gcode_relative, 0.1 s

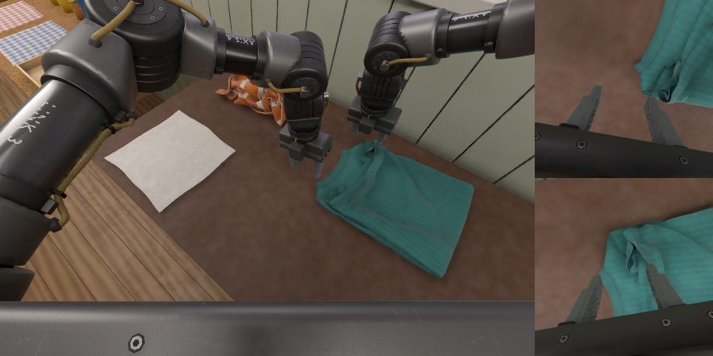R 587 -279 94, 13 -22 -97, -58 -81 10, 57. L 485 -100 89, -8 -15 -99, -57 -80 16, 57. Base. Head 0 57. Camera 120 -1 611, 54 0 -84, 0 -100 0

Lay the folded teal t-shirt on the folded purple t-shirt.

T1 G91 G1 X5.7 Y-6.8 Z-3.8 A-0.7 B0.2 C-0.8 S59.8
T2 G91 G1 X-11.5 Y-14.5 Z-3.0 A-0.4 B0.7 C-1.2 S60.1
